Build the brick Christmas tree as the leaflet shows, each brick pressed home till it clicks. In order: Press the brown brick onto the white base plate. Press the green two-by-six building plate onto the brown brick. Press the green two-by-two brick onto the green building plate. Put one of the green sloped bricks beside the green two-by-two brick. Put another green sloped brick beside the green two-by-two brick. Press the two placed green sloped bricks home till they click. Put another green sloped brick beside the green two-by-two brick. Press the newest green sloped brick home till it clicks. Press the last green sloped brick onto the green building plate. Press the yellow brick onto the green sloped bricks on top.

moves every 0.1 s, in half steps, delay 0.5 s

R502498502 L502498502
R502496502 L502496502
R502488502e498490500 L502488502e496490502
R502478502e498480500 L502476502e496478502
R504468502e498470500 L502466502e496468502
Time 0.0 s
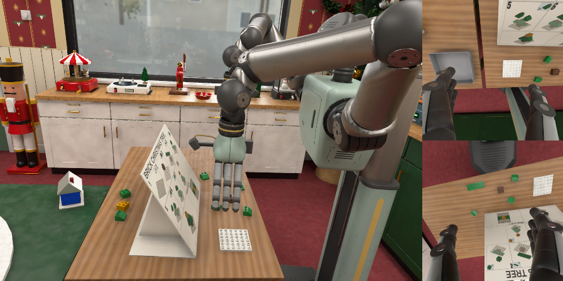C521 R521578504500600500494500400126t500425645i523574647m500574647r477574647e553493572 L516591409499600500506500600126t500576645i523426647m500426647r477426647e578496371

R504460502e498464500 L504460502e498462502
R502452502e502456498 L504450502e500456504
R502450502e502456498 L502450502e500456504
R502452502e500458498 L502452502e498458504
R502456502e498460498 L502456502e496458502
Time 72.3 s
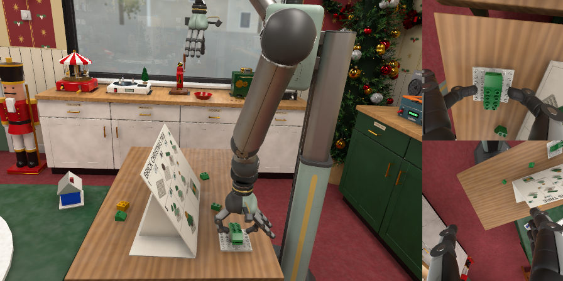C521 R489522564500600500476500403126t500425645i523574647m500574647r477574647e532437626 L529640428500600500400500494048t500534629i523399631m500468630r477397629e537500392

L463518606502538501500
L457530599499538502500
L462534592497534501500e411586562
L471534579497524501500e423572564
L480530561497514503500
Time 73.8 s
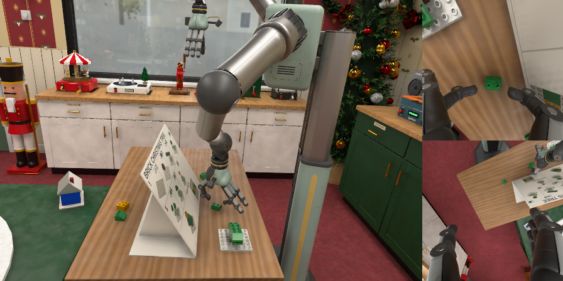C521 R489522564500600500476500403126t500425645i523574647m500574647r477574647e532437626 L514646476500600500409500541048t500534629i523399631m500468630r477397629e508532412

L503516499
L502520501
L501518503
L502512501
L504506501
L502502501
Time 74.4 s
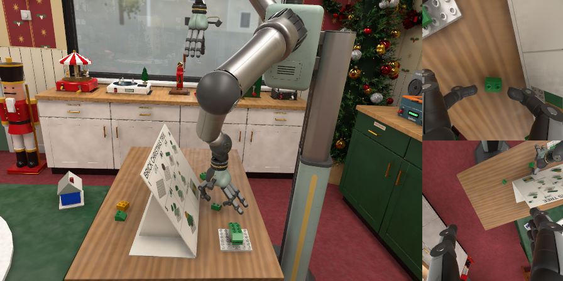C521 R489522564500600500476500403126t500425645i523574647m500574647r477574647e532437626 L514647476500600500409500541048t500534629i523399631m500468630r477397629e508532412

L502500501
hold
hold
Lt500497500i500498498m500504500
Lt500494500m500507500
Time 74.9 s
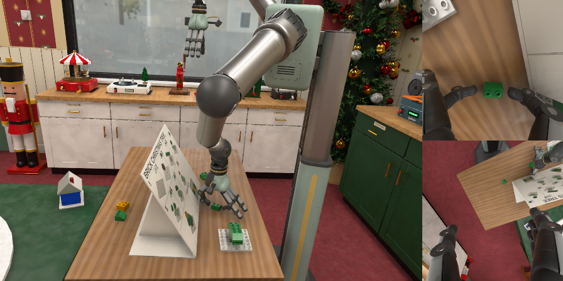C521 R489522565500600500476500403126t500425645i523574647m500574647r477574647e532437626 L514652476500600500409500541048t500534629i523399631m500468630r477397629e508534413

Lt500491500m500510500
Lt500489500m500511500
Lt500491500
Lt500497499i500499499m500505498r500502502
Lt500493495i500501501m500514492r500506505
L502500501t500487492i500504503m500522486
L502490501i500506505m500522486r500506505
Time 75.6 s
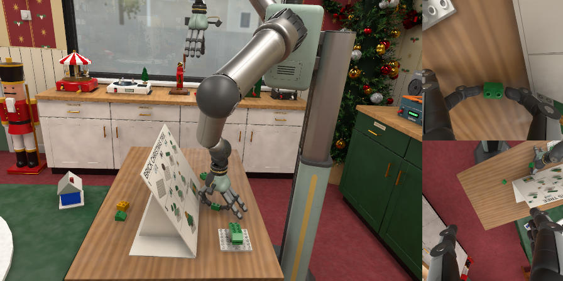C521 R489522564500600500476500403126t500425645i523574647m500574647r477574647e532437626 L514652476500600500409500541034t500528629i523400631m500475630r477397629e508534413

L503474499t500485493i500507505m500524487r500506505
L507456488498496499500i500507505r500506505
L515440472498492499500r500507505
L522436449499482502500t500485492i500506504m500524486
L533448423499468502500
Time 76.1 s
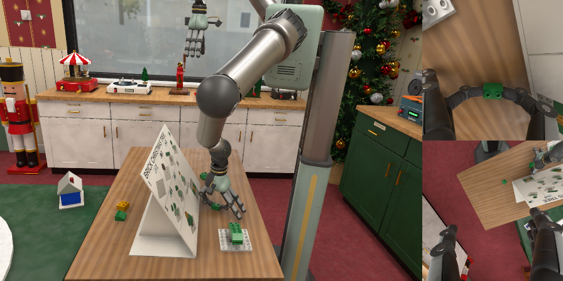C521 R489522564500600500476500403126t500425645i523574647m500574647r477574647e532437626 L514652476500600500409500541026t500523628i523403634m500479629r477402633e508534413

L540458408500458500500r500503502
L541462407500454500500
L539470412500460500500
L533486421500468500500
L524506445500480500500
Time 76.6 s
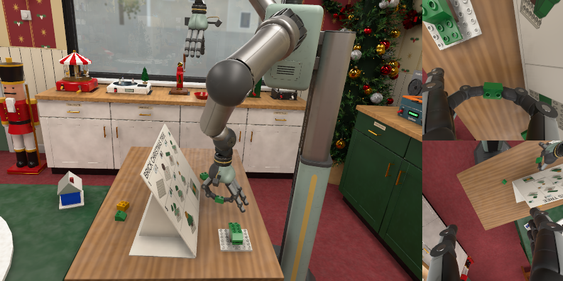C521 R488522565500600500476500403126t500425645i523574647m500574647r477574647e532437626 L518638467500600499405500531025t500523628i523412641m500480630r477411640e514525406

L513522473
L505524493
L503512499
hold
hold
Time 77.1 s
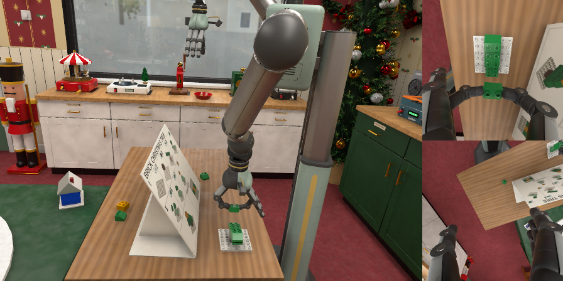C521 R489522565500600500476500403126t500425645i523574647m500574647r477574647e532437626 L528632442500600499400500494025t500523628i523414642m500480630r477413641e536501393

hold
hold
hold
hold
hold
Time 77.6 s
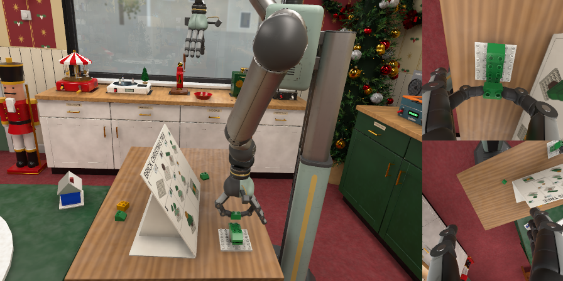C521 R488522564500600500476500403126t500425645i523574647m500574647r477574647e532437626 L528635441500600499400500494025t500523628i523414642m500480630r477413642e535503393

hold
L499506502502500501500
L497514501
L500520500
L502522501
L503518497
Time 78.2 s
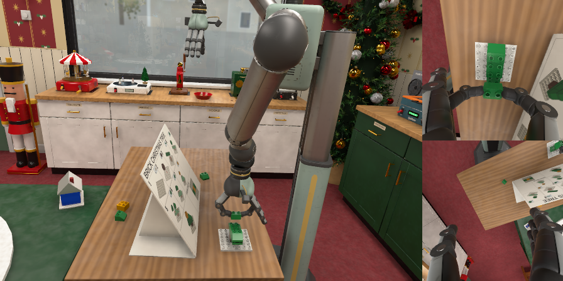C521 R488522564500600500476500403126t500425645i523574647m500574647r477574647e532437626 L528635441500600499400500494025t500523628i523414642m500480630r477413642e535503393

L504512495
L501510496
L503508499
L503506499
L502504501
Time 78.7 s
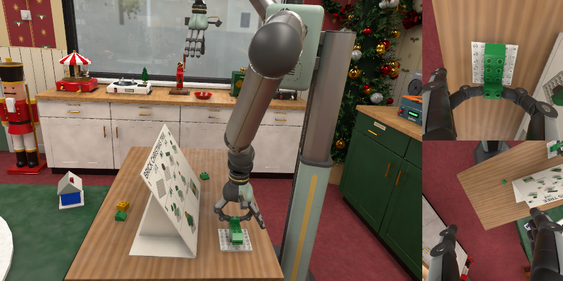C521 R488522564500600500476500403126t500425645i523574647m500574647r477574647e532437626 L528640441500600500400500494025t500523628i523414642m500480630r477413642e533506394

L502504501
L504504501
hold
hold
L502504501
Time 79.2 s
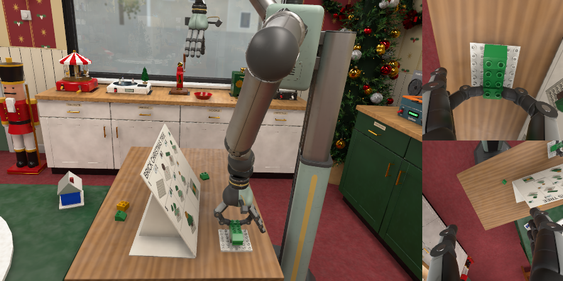C521 R489522565500600500476500403126t500425645i523574647m500574647r477574647e532437626 L528643440500600500400500494025t500523628i523414642m500480630r477413642e532508394

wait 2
L504500501
L504496501
L503490503
L502486505
L502490505499500502500
L500494504
hold
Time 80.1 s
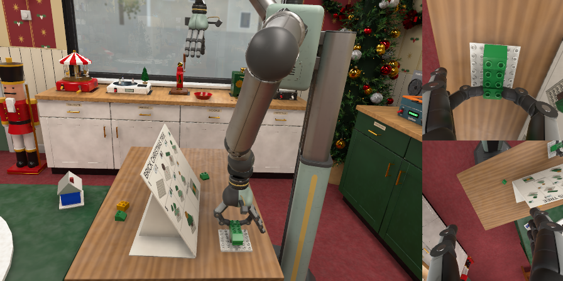C521 R489522564500600500476500403126t500425645i523574647m500574647r477574647e532437626 L528643440500600500400500494025t500523628i523414642m500480630r477413642e532508394

hold
hold
hold
hold
hold
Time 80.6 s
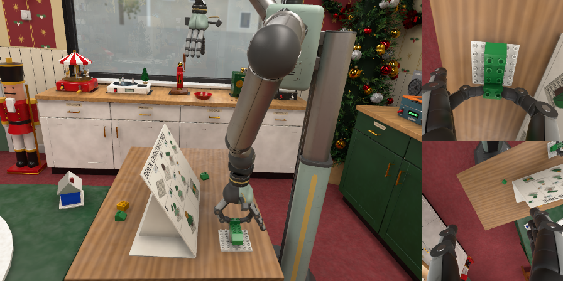C521 R489522565500600500476500403126t500425645i523574647m500574647r477574647e532437626 L528641441499600500400499494025t500523628i523414642m500480630r477413642e532507394

hold
L504498500
L505498498501498498500
L505500498
L503502499500500500500
L503502499
L501502496
L503502497
L503502499
L502504501
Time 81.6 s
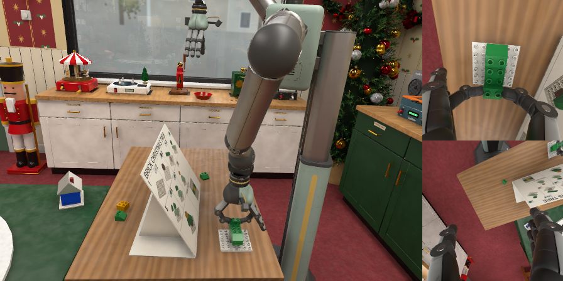C521 R489522564500600500476500403126t500425645i523574647m500574647r477574647e532437626 L528641440500600500400500493025t500523628i523414642m500480630r477413642e532507394

L501504503
L502504501
L502504501
hold
hold
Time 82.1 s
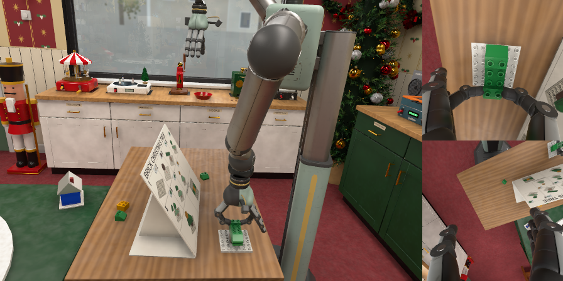C521 R489522564500600500476500403126t500425645i523574647m500574647r477574647e532437626 L528642439500600500400500494025t500523628i523414642m500480630r477413642e532507394

hold
Lt500492497m500514494
Lt500500501m500501500
Lt500501500m500500501
Lm500499500
Lt500501500
Lt500501500m500499500
Lt500505500i500499499m500495500r500499499
Lt500510502i500491494m500490500r500492494
Lt500512504i500490493m500488503r500491494
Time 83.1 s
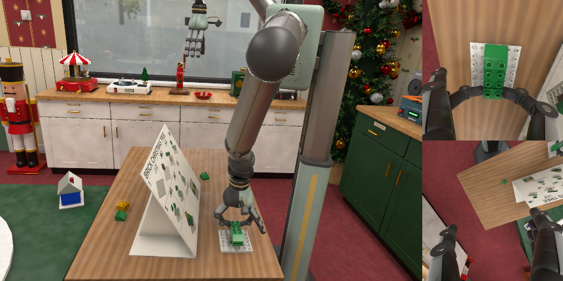C521 R489522564500600500476500403126t500425645i523574647m500574647r477574647e532437626 L528643439500600500400500494028t500524628i523414642m500478631r477413642e532508394

Lt500508503i500490493m500492503r500489492
Li500493494m500497502r500491493
Lt500501500i500493494
hold
Li500493494r500497497
L502496501i500496496
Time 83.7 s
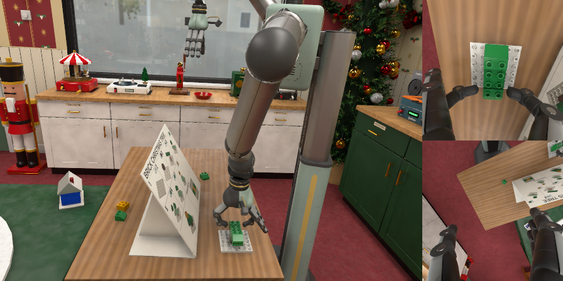C521 R489522564500600500476500403126t500425645i523574647m500574647r477574647e532437626 L528644439500600500400500494048t500534631i523406637m500467632r477406636e532508394

Li500496496
L502492501i500499499r500497497
L502486501
L502480501
L504476501
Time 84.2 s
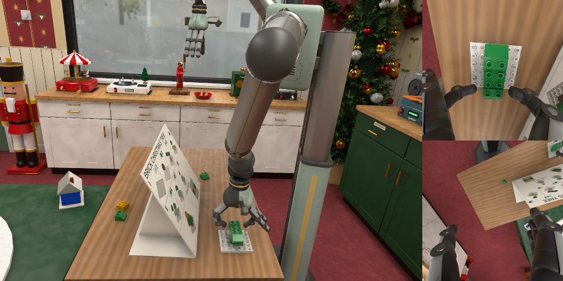C521 R489522564500600500476500403126t500425645i523574647m500574647r477574647e532437626 L528643439500600500400500494052t500536632i523399631m500466633r477399631e532508394

L502474501500494500500
L501470496500484500500
L502474494500468500500
L502486490498448499500
L502496490500438500500
